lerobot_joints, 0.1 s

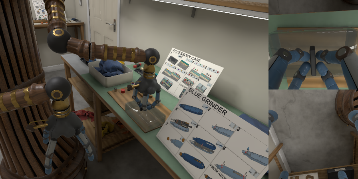R joints 86 37 -104 118 37 -105 -58, 503 -304 57, 0 0 -100, 0 100 0, 195, tips 0 -110 179, 109 0 179, 0 109 179, -109 0 179. L joints -57 61 90 82 -61 -86 -19, 717 84 86, 0 0 -100, -99 -12 0, 22, tips 0 22 177, 20 -3 177, 2 -20 177, -20 3 176. Torso joints 456. Base. Camera 903 -734 663, -26 83 -50, 94 34 7
{"right_j1.pos": 85.6, "right_j2.pos": 36.8, "right_j3.pos": -103.6, "right_j4.pos": 118.1, "right_j5.pos": 36.9, "right_j6.pos": -104.5, "right_j7.pos": -58.0, "right_grip.pos": 100, "right_thumb_x.pos": 0.0, "right_thumb_y.pos": -109.6, "right_thumb_z.pos": 178.9, "right_index_x.pos": 109.4, "right_index_y.pos": 0.0, "right_index_z.pos": 179.0, "right_middle_x.pos": 0.0, "right_middle_y.pos": 109.4, "right_middle_z.pos": 179.0, "right_ring_x.pos": -109.4, "right_ring_y.pos": 0.0, "right_ring_z.pos": 179.0, "left_j1.pos": -56.9, "left_j2.pos": 61.2, "left_j3.pos": 90.2, "left_j4.pos": 82.3, "left_j5.pos": -61.5, "left_j6.pos": -85.8, "left_j7.pos": -19.3, "left_grip.pos": 11, "left_thumb_x.pos": 0.0, "left_thumb_y.pos": 21.6, "left_thumb_z.pos": 177.4, "left_index_x.pos": 20.2, "left_index_y.pos": -3.1, "left_index_z.pos": 177.1, "left_middle_x.pos": 2.4, "left_middle_y.pos": -19.8, "left_middle_z.pos": 177.1, "left_ring_x.pos": -19.6, "left_ring_y.pos": 2.8, "left_ring_z.pos": 176.1, "t1.pos": 455.9, "forward.pos": 0.0, "left.pos": 0.0, "turn_left.pos": 0.0}

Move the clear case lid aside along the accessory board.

{"right_j1.pos": 85.6, "right_j2.pos": 36.8, "right_j3.pos": -103.6, "right_j4.pos": 118.1, "right_j5.pos": 36.9, "right_j6.pos": -104.5, "right_j7.pos": -58.0, "right_grip.pos": 100, "right_thumb_x.pos": 0.0, "right_thumb_y.pos": -109.6, "right_thumb_z.pos": 178.9, "right_index_x.pos": 109.4, "right_index_y.pos": 0.0, "right_index_z.pos": 179.0, "right_middle_x.pos": 0.0, "right_middle_y.pos": 109.4, "right_middle_z.pos": 179.0, "right_ring_x.pos": -109.4, "right_ring_y.pos": 0.0, "right_ring_z.pos": 179.0, "left_j1.pos": -56.9, "left_j2.pos": 61.2, "left_j3.pos": 90.2, "left_j4.pos": 82.3, "left_j5.pos": -61.5, "left_j6.pos": -85.8, "left_j7.pos": -19.4, "left_grip.pos": 18, "left_thumb_x.pos": 0.0, "left_thumb_y.pos": 28.1, "left_thumb_z.pos": 178.5, "left_index_x.pos": 27.9, "left_index_y.pos": -0.6, "left_index_z.pos": 178.3, "left_middle_x.pos": 0.8, "left_middle_y.pos": -28.3, "left_middle_z.pos": 178.3, "left_ring_x.pos": -28.3, "left_ring_y.pos": 0.3, "left_ring_z.pos": 178.3, "t1.pos": 455.9, "forward.pos": 0.1, "left.pos": -0.1, "turn_left.pos": 0.0}
